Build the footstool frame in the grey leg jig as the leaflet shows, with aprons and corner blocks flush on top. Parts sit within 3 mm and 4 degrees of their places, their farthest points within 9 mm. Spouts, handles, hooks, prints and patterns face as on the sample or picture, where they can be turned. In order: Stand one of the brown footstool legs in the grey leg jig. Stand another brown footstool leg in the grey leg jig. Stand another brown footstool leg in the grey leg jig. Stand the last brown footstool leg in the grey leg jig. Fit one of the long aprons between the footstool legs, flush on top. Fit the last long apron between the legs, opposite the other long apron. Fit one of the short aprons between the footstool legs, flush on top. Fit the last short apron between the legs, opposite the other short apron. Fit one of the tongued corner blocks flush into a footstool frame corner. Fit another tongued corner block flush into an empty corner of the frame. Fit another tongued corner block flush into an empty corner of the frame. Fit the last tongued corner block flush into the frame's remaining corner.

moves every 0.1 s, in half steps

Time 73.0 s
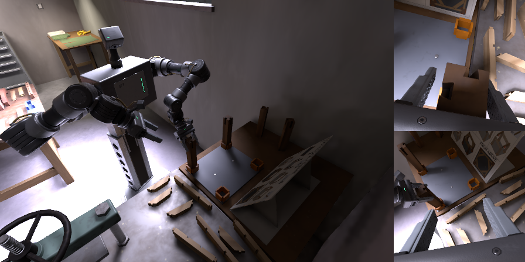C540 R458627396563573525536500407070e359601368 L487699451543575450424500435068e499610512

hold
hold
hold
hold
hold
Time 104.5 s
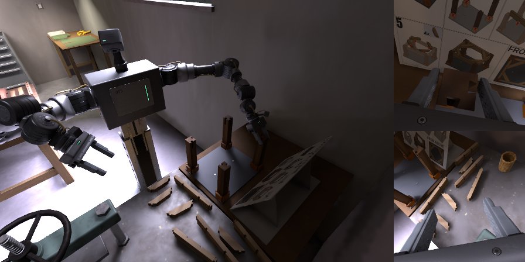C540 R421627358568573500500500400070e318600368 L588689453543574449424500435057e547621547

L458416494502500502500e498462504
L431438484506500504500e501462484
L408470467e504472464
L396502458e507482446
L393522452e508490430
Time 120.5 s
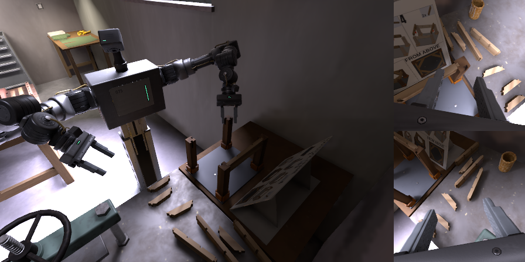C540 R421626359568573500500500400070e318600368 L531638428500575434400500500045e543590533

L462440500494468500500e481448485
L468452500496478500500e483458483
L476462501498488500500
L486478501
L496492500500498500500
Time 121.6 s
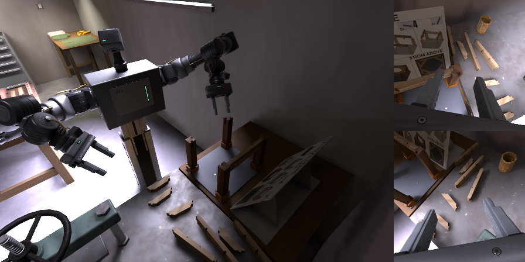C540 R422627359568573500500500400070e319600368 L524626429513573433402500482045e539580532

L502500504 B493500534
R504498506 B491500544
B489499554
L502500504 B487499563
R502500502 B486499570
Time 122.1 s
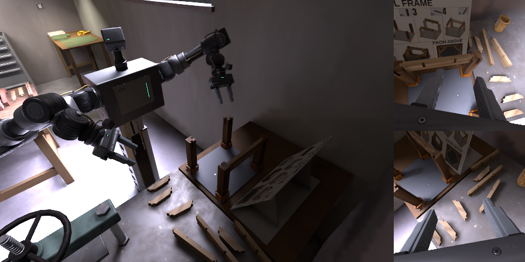C540 R444627370567573512517500402070e341600362 L532626457524573436406500465045e530580561

B485499574
B483499579
B483499582
R498498502 L498498504 B483499584
B483499583
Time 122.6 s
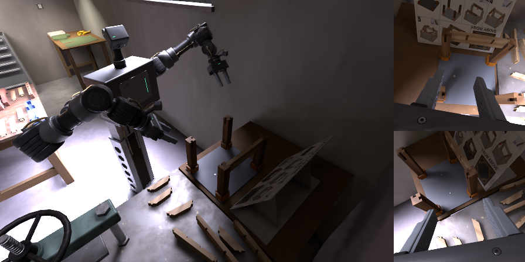C540 R475627397561573530544500410070e379600360 L535626506541573445420500441045e504580604

B483499580
B484499576
B486499570
L500500496 B487499562
B489499553
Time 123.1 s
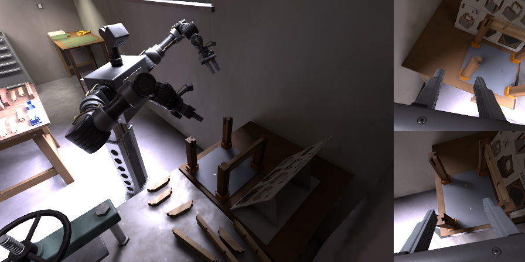C540 R496626430551573545566500425070e412600368 L525626550554573458438500422045e469580637

R500500496 B490499544
R498500496 L500500496 B493499533
B495500520
L500500494 B498500509
R500502494
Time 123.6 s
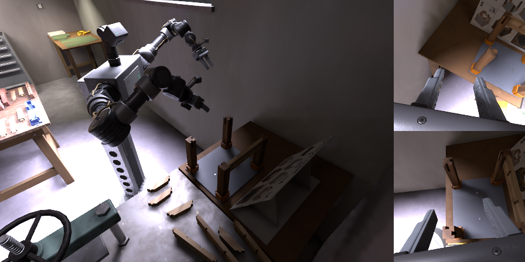C540 R501626444546573550574500433070e425600374 L518626567558573464447500415045e453580647

hold
L502500498
hold
hold
hold
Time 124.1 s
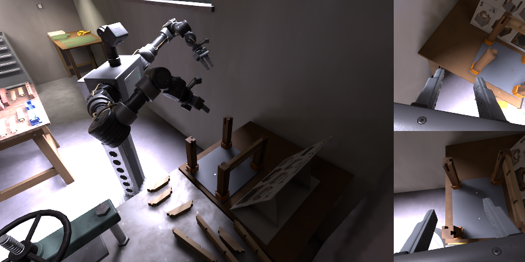C540 R501627443546573550574500433070e425600374 L518626566558573464447500415045e453580646

hold
hold
R501516486500502500467
R502532472500506500500
R505552454500516500500
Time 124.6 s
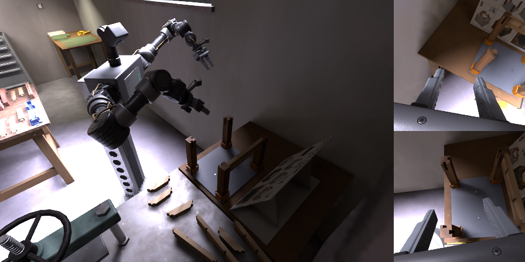C540 R501629441547573549573500431067e423602372 L518627566558573464447500415045e453580646

R507562444500526500500
R508574434500534500500
R508576432500538500500
R508576432500540500500
R508576432500540500500
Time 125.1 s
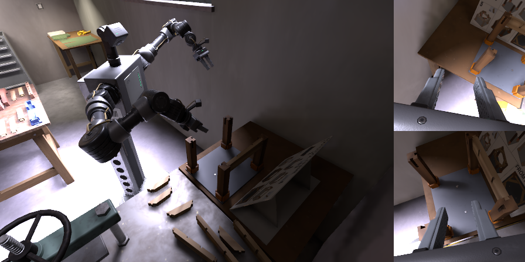C540 R503647426558574535552500414037e415611367 L518626566558573464447500415045e453580646

R508574432500540498500
R506576430500540498500
R506576430500542500500
R506576430500542500500
R506576432500540500500
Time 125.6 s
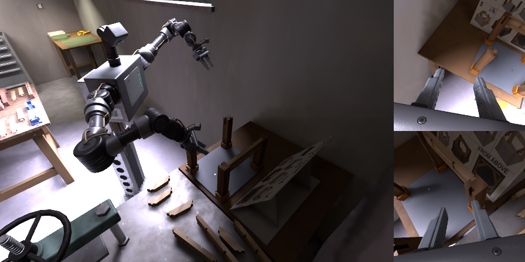C540 R505665409567573514520500402037e409619364 L518626566558573464447500415045e453580646

R504578430498540500500e488522493
R504576430498540500500e494520498
R504574430500542500500e500522500
R504574430500542500500e504528500
R504574430500540500500e508526504
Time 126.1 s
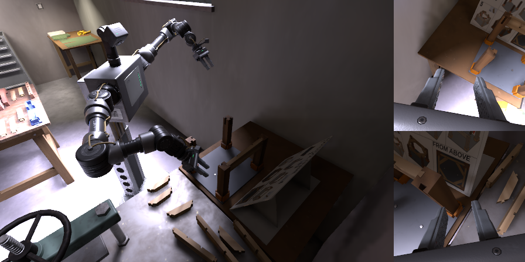C540 R506684392567573490485500401037e408625364 L518626566558573464447500415045e453580646

R504576430500540500500
R502576432500540498500
R502576432498542498500
R500578430498542500500
R502576430500542500500
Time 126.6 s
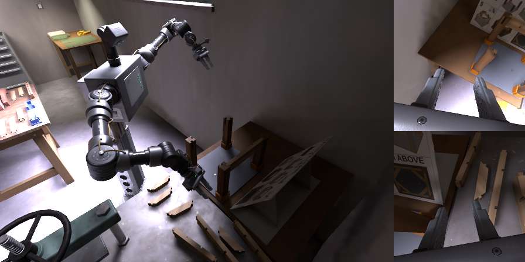C540 R507703375560573468453500412037e412633366 L518626566558573464447500415045e453580646

R502576432500540500500
R500574434500540500500
R500574434498538500500
R499570438498536500500
R499566444500528500500
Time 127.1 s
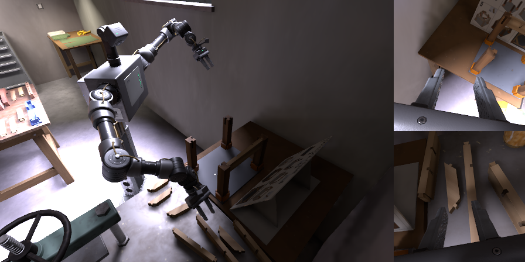C540 R507721358546573450427500432037e420642371 L518626566558573464447500415045e453580646

R500550456500518500500
R502536468
R501520484
R498508494
hold
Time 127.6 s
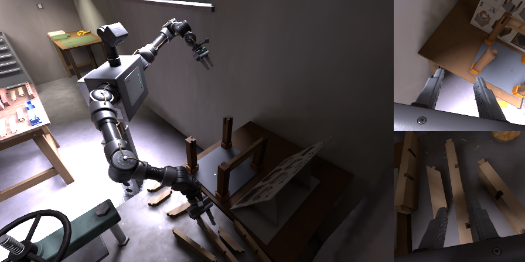C540 R507729351542573446421500438037e422647374 L518626566558573464447500415045e453580646

hold
R500498500500502500500
R502502498e506494502
R511512491
R519526481
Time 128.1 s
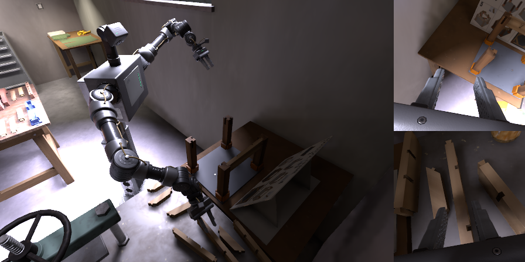C540 R508731350542573446421500439037e424646375 L518626566558573464447500415045e453580646

R524542473
R528548466
R528546466
R524542469
R517532477
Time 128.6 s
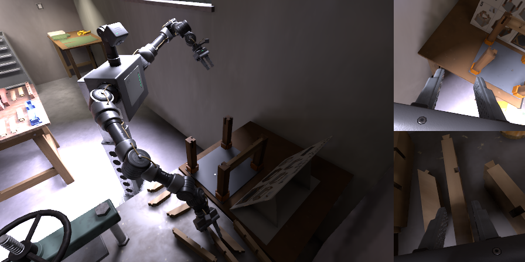C540 R514742342541573446421500439037e432654382 L518626566558573464447500415045e453580646

R513522485
R507512490
hold
hold
R500500500
R500500500500500500463
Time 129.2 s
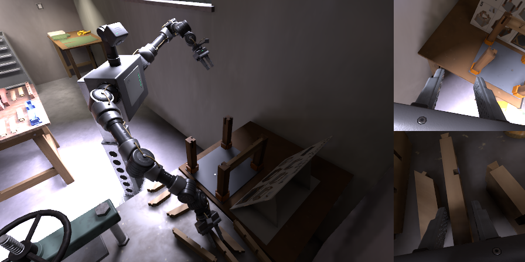C540 R515744340542573446421500439037e434657386 L518626566558573464447500415045e453580646

hold
hold
hold
hold
hold
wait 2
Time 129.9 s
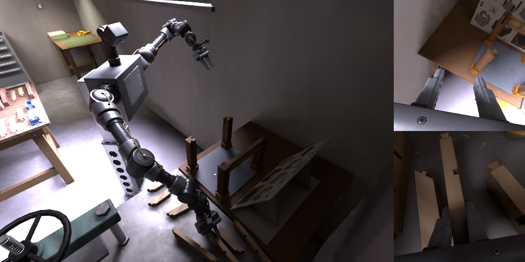C540 R515744341542573446421500439020e434657386 L518626566558573464447500415045e453580646

R500478500
R500456502
R500426504500496498500
R495410510500492500500
R491394522500486500500
